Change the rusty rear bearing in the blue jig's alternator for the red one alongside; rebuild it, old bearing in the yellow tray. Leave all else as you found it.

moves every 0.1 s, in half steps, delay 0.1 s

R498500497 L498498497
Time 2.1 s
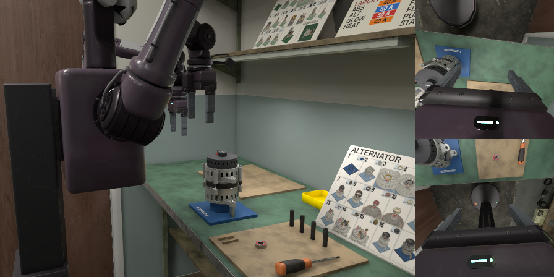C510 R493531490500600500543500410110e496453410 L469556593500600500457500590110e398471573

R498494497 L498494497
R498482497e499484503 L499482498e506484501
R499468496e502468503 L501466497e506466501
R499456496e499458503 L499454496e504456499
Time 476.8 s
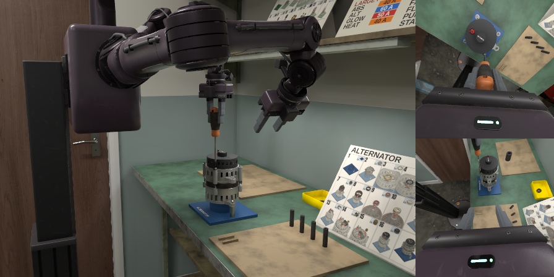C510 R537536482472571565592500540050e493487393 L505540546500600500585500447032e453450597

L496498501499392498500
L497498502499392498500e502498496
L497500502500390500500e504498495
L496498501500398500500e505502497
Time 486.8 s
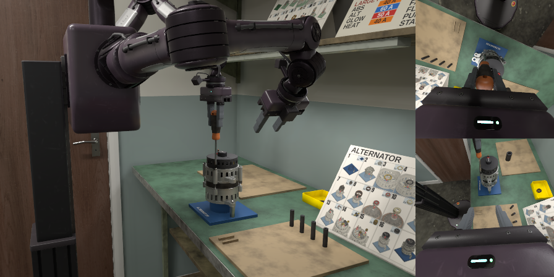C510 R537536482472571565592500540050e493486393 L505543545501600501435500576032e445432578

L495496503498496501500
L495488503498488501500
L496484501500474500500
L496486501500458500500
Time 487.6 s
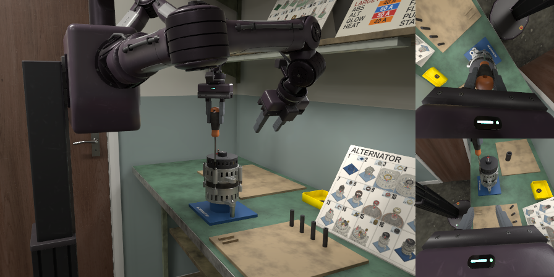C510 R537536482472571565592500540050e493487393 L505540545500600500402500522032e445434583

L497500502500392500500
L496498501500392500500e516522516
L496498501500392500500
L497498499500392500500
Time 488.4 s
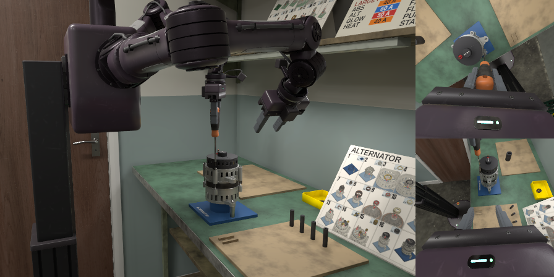C510 R537536482472571565592500540050e493486393 L505540546500600500487500401032e451444593

L496500501500392500500
L496498501500392500500e513520505
L497498499500392500500
L496500501500390500500e507510500
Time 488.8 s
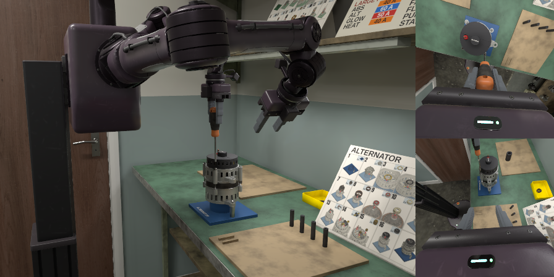C510 R537536482472571565592500540050e493486393 L505540546501600500556500417032e453449597

L496500501500390500500e503502498
L496498501500392500500e504502499
L496498501500392500500e502498496
L497498502500392500500e502500496
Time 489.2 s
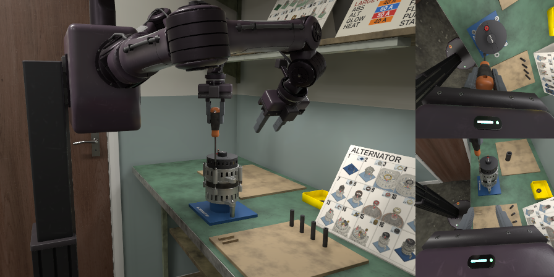C510 R537536482472571565592500540050e493486393 L505540546500600500600500495032e453451598

L496498501500392500500e501498494
L497498499499398498500e504502499
L497500499499436498500
L497500502498478501500
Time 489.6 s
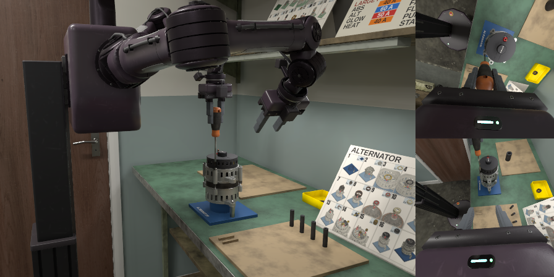C510 R537536482472571565592500540050e493487393 L505540545501600500576499565032e453450597

hold
hold
L497504499
L497510499
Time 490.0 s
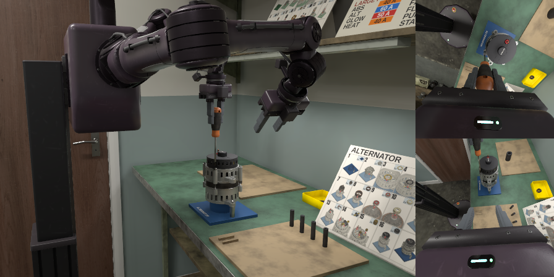C510 R537536482472571565592500540050e493486393 L505540546500600500573500568032e454451598

L497512499
L497512502499508498500
L497508502500548500500
L494506502500590500500e496482483
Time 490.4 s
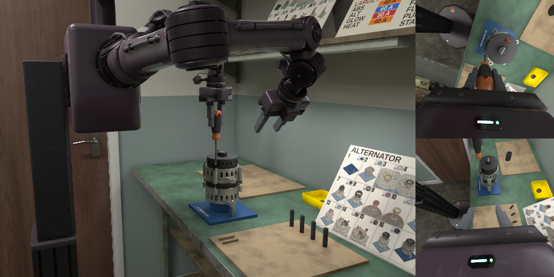C510 R537536482472571565592500540050e493486393 L505543546501600500578500563032e455452598

L494506502502610499500
L494506502502614499500
L497506502501616502500e495478479
L498506504501616502500
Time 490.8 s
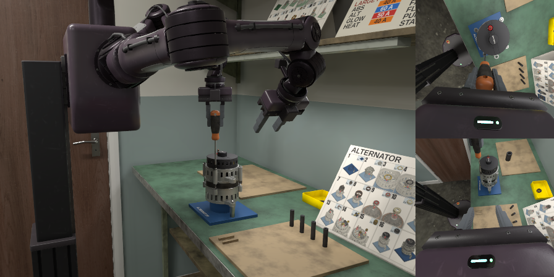C510 R537536482472571565592500540050e493486393 L505543545501600500599499487032e453448595

L498506504500614500500
L495506503502614499500e493478476
L497506502502616499500
L497506502502616499500
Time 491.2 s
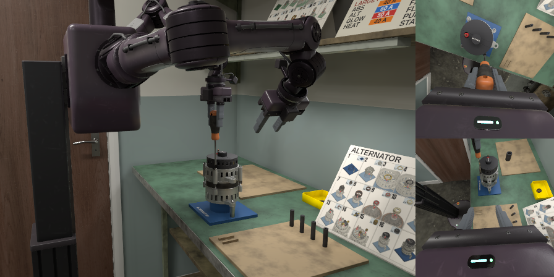C510 R537536482472571565592500540050e493486393 L505543546500600499554500416032e450442591

L497506502502616499500e494476470
L497506502502616499500
L497506502500616500500
L497506502500614500500e492482467
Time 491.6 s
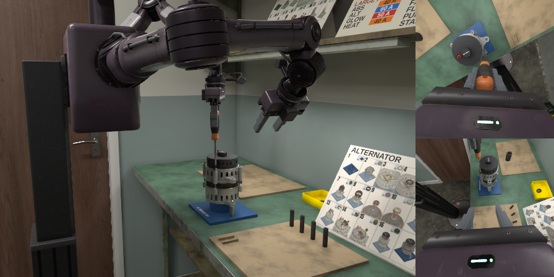C510 R537536482472571565592500540050e493486393 L505543546500600500471500404032e448437585

L497506502499614498500e496490481
L497506502499616498500e505502497
L498506501500616500500e507502495
L498506501500616500500e506504498
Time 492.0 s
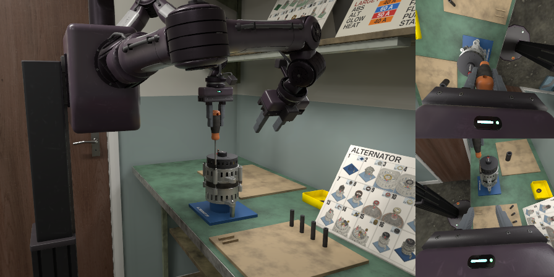C510 R537536482472571565592500540050e493486393 L505543546500600500408500460032e446434582

L496506501500616500500e506506501
L496506501499616498500e504504499
L496506501499616498500
L496506501500608500500
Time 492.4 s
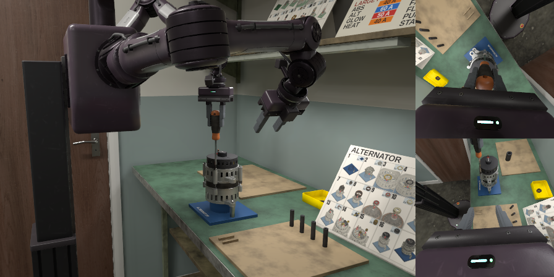C510 R537536482472571565592500540050e493486393 L505543546500600500410500545032e446434581

L496506501500566500500
L496506501500524500500
hold
hold
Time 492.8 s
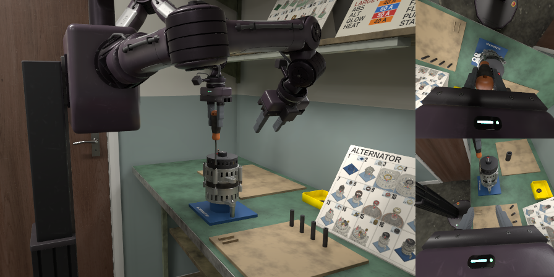C510 R537536482472571565592500540050e493486393 L505543546501600500435500576032e444432578

L497496502498494501500
L496488501500486500500
L496484501500476500500
L496486501500460500500
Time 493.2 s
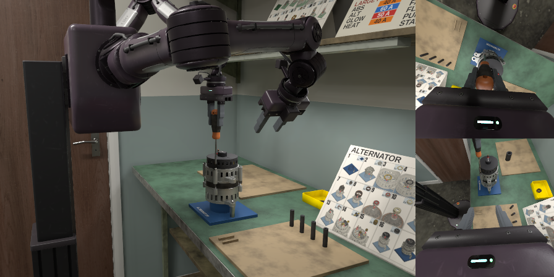C510 R537536482472571565592500540050e493487393 L505542546500600500432500573032e444432578

L496492501500430500500
L496496501499406498500
L497498502499396498500
L497500502500392500500
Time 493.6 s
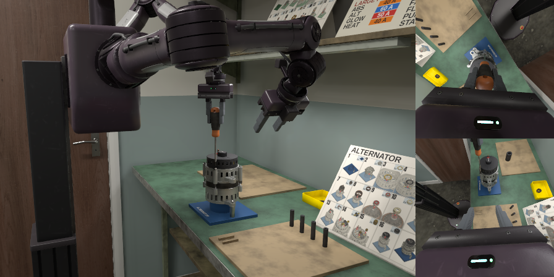C510 R537536482472571565592500540050e493487393 L505540546501600500405501531032e445434583

L498500501500392500500e517520518
L497498499500392500500
L496498501500390500500
L496498501499390498500
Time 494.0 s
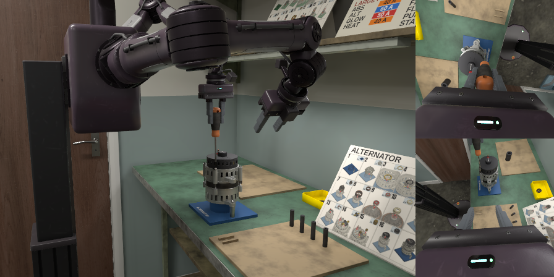C510 R537536482472571565592500540050e493486393 L505540546500600500412500452032e448438588

L497498502499392498500e514522517
L495500503500392500500
L497500502500392500500
L497498499500392500500
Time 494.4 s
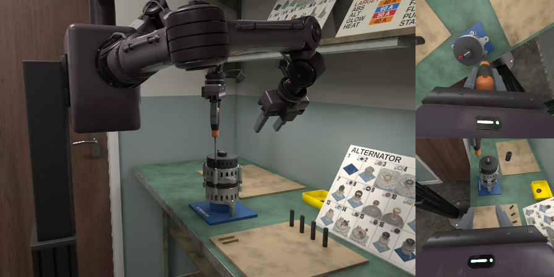C510 R537536482472571565592500540050e493486393 L505540546500600500476500403032e450443593

L497498499500390500500e514522510
L496498501500390500500
L496498501500392500500
L496498501500392500500e509516506
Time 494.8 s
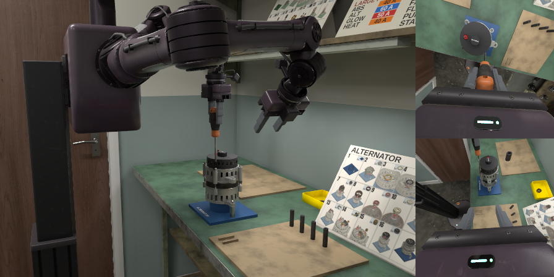C510 R537536482472571565592500540050e493486393 L505540546500600500564500423032e453449596

L496500501500392500500e502500496
L496500501500392500500
L496498501500392500500e502498496
L497498502499390498500e501498497
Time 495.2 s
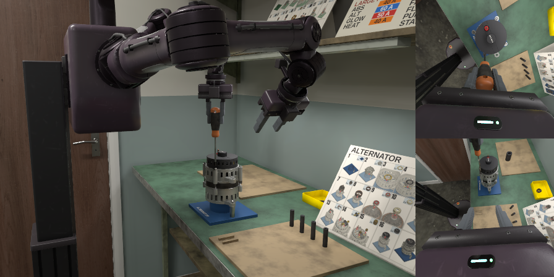C510 R537536482472571565592500540050e493487393 L505540546500600500600500495032e454451597

L497498502499390498500e501498497
L496500501500400500500e502498496
L496498501500438500500
L497498499500478500500
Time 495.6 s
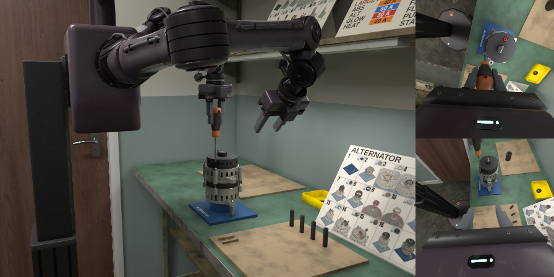C510 R537536482472571565592500540050e493487393 L505540546500600500576499565032e453450597

hold
hold
L496504501
L496510501
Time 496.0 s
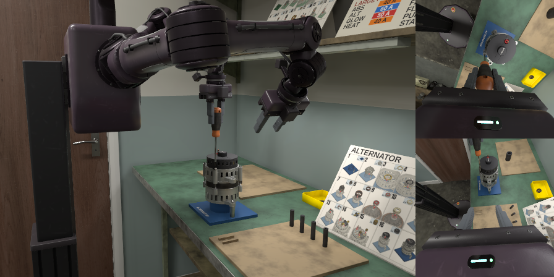C510 R537536482472571565592500540050e493487393 L505540546500600500573500568032e454450597

L496514501
L498512501500506500500
L496508501500546500500
L494506502500592500500e495482486
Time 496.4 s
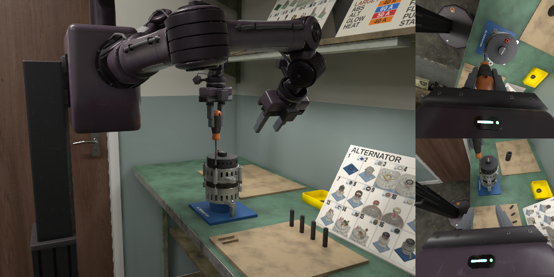C510 R537536482472571565592500540050e493487393 L505543545500600500577500563032e454452597

L494506502500612500500
L495506503500614500500
L497506502501616502500e495478479
L497506502501616502500
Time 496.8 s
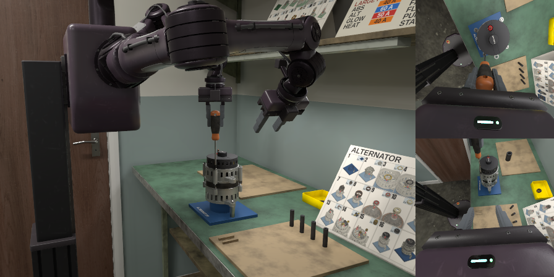C510 R537536482472571565592500540050e493486393 L505543545501600500600499497032e452447595

L497506502500616500500e493476476
L495506503502614499500
L495506503502614499500
L497506502502616499500e492480471
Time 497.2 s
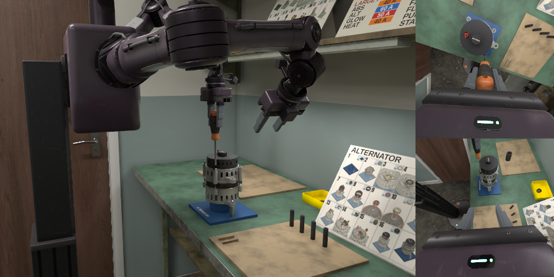C510 R537536482472571565592500540050e493486393 L505543546500600500554500416032e450441590

L497506502500616500500
L497506502502616499500
L497506502502616499500e493478466
L497506502500616500500e499486474
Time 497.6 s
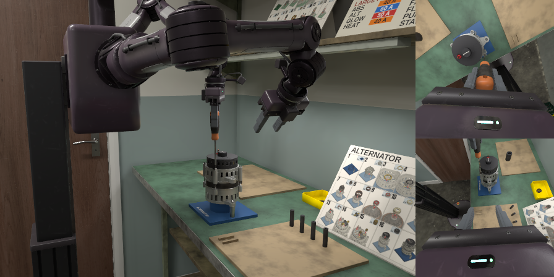C510 R537536482472571565592500540050e493487393 L505543546500600500471500404032e447437585

L497506502500616500500
L497506502500616500500e505502494
L496506501500614500500e509508503
L496506501500614500500e507506500
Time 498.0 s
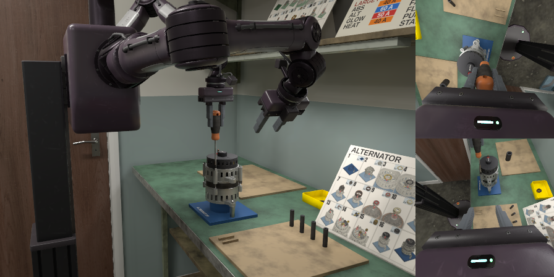C510 R537536482472571565592500540050e493486393 L505543546500600500408500460032e446434581

L496506501500616500500e508506502
L496506501500616500500e506504498
L497506502500616500500e505502497
L496506501500608500500
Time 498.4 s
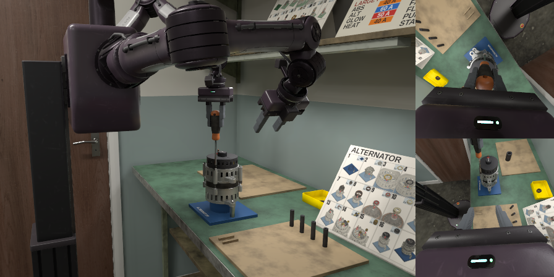C510 R537536482472571565592500540050e493486393 L505543546501600500410500544032e446434581

L496506501500566500500
L496506501500524500500
hold
hold
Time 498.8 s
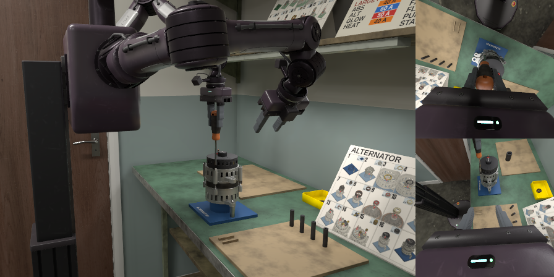C510 R537536482472571565592500540050e493486393 L505543546501600500435500576032e445433580

L497496502498496501500
L497488502498488501500
L496484501500474500500
L494486499500458500500
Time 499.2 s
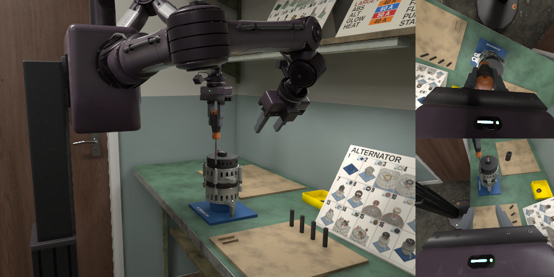C510 R537536482472571565592500540050e493486393 L505542546500600500430500572032e445433580

L494492502500432500500
L497496502500406500500
L498498501500394500500
L498498501499392498500
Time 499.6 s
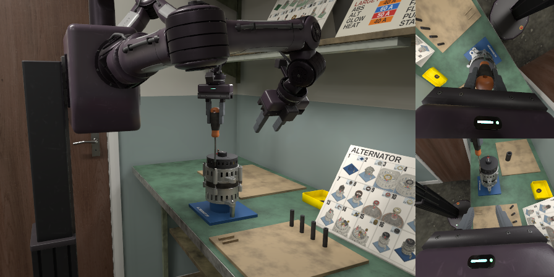C510 R537536482472571565592500540050e493487393 L505540546500600500405500531032e446435584

L497500502499392498500e514520520
L496500501500392500500
L496498501500392500500
L496498501500392500500
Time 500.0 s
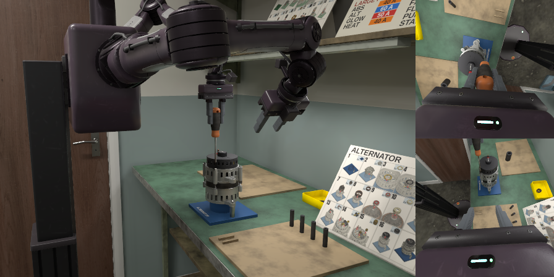C510 R537536482472571565592500540050e493486393 L505541546500600500418500443032e448440589

L496498501500390500500
L497498502500390500500e513522513
L497498502500392500500
L497498499500392500500
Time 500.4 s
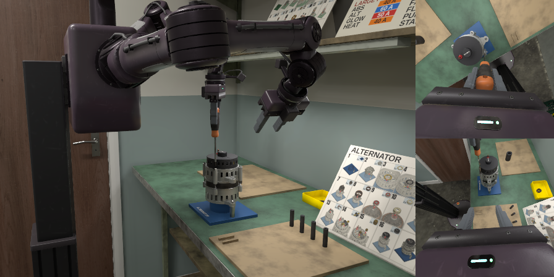C510 R537536482472571565592500540050e493486393 L505540546500600500477500403032e451445594

L496500501500392500500
L496500501500392500500e511520509
L497500502500392500500e508512504
L496498501500390500500e503502498
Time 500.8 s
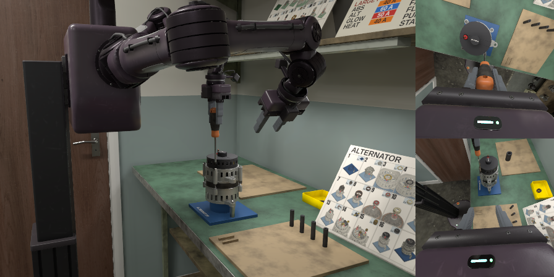C510 R537536482472571565592500540050e493487393 L505540546500600500556500417032e453450597

L496498501500390500500
L496498501500392500500e504498495
L497500499500392500500e502498496
L497498499500392500500e502498496
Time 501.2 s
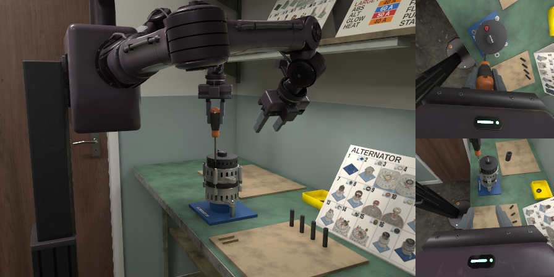C510 R537536482472571565592500540050e493486393 L505540546500600500600500495032e453451598

L496498501500392500500e503502498
L497498502500398500500
L497500502500436500500e507510503
hold
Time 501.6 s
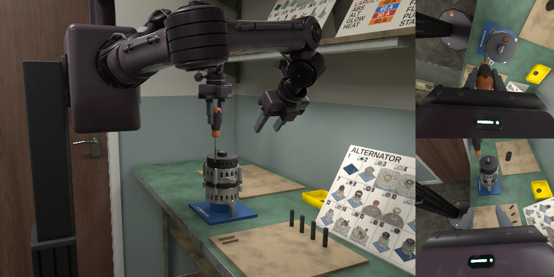C510 R537536482472571565592500540050e493487393 L505540546500600500576500565032e454451598

hold
L496498501499500498500
hold
L496498501
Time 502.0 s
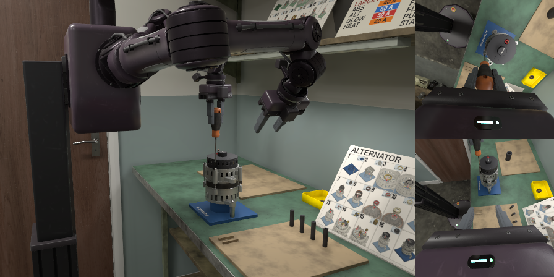C510 R537536482472571565592500540050e493486393 L505540546501600500573500568032e454452598

hold
L497504499
L497512499
L497514499
L496512501500506500500
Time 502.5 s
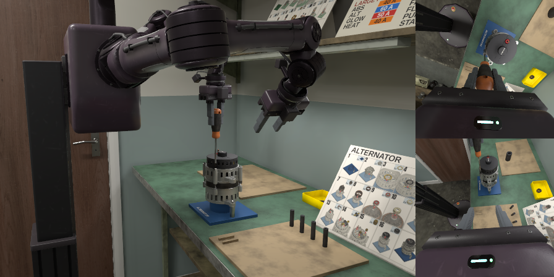C510 R537536482472571565592500540050e493486393 L505542546501600500573500568032e454452598

L496508501500538500500
L494506502500572500500e499488488
L494506502500588500500
L494506502500590500500
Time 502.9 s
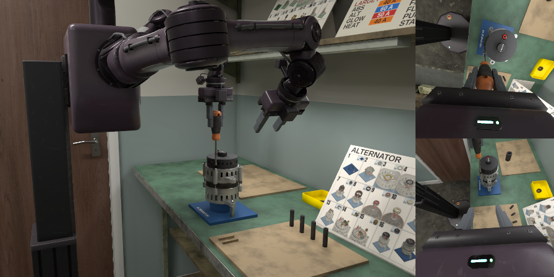C510 R537536482472571565592500540050e493486393 L505543545501600500589499545032e454451597

L497506502501590502500e498484482
L497506502501584502500
L495506503500554500500
L495506503500520500500
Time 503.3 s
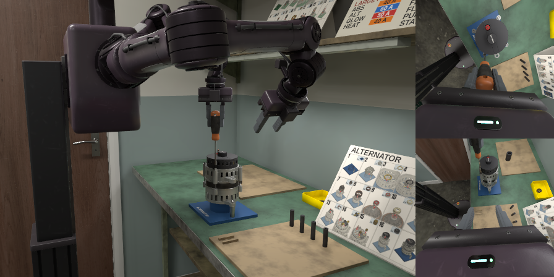C510 R537536482472571565592500540050e493487393 L505543545500600500598500482032e453447595

hold
hold
L497506502500522500500
L497506502500544500500
